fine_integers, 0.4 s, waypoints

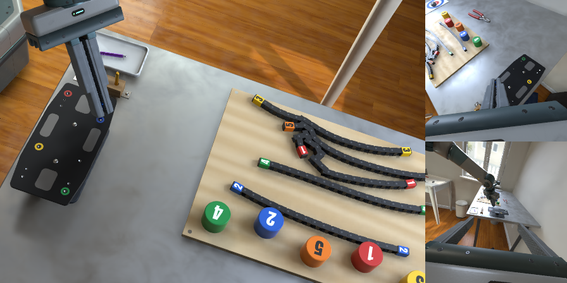R 597 -64 242, 65 70 -30, 75 -65 12, 128. L 902 297 84, 54 18 -82, 31 -95 0, 4. Camera 1411 152 839, -45 32 -83, 31 93 19
59688,-6438,24196,-20076,-10211,-15521,12800,90245,29655,8398,-28734,-4546,-8977,431

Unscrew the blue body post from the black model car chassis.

59635,-6419,24262,-20060,-10219,-15540,12800,90361,29638,8662,-26415,-9608,-8363,37
